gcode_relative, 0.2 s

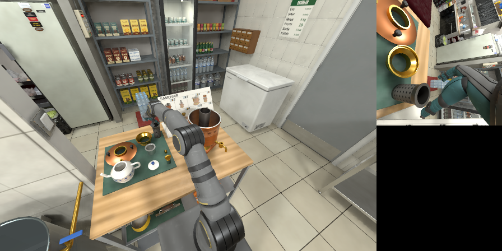R 707 67 1028, 29 -32 -90, 74 68 0, 77, tips 13 -6 105, 17 83 106, 3 85 105. Base. Camera 17 124 1559, 68 -31 -66, -42 -91 0

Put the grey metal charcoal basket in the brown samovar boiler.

G91 G1 X0.5 Y0.0 Z-2.1 A0.0 B0.0 C0.0 S77.2
